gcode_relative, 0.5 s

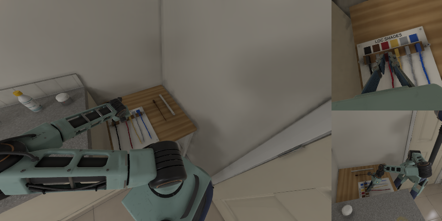R 503 -112 54, 45 -19 -87, -40 -92 0, 13. Base. Camera -31 74 691, 41 -51 -76, -78 -63 0

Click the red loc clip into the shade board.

G91 G1 X7.6 Y-3.3 Z-11.4 A0.0 B0.0 C0.0 S0.0
